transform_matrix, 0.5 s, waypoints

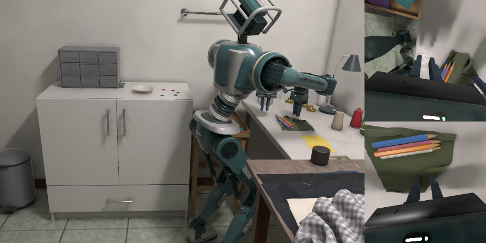R 459 43 812, 0 0 -100, 14 99 0, 25. L 309 144 822, 0 -1 -100, 95 -30 0, 19. Base. Camera -842 -1400 1416, 36 87 -35, 93 -37 4
right matrix: -0.990 0.139 0.000 0.459 0.139 0.990 -0.001 0.043 0.000 -0.001 -1.000 0.812; gripper: 0.025
left matrix: 0.304 0.953 -0.003 0.309 0.953 -0.304 -0.007 0.144 -0.008 -0.001 -1.000 0.822; gripper: 0.019
base: 0.000 0.000 0.000

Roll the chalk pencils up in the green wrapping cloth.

right matrix: -0.983 0.183 0.004 0.455 0.183 0.983 0.007 0.044 -0.003 0.008 -1.000 0.801
